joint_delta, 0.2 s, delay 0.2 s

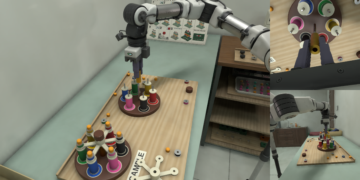R joints 37 103 -81 100 -76 96 -115, 721 128 164, 0 0 -100, 0 -100 0, 18. Torso joints 524. Base. Camera 406 742 576, 39 -71 -58, -89 -45 -5

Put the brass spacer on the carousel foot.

R500496495502495495500482 B500500500
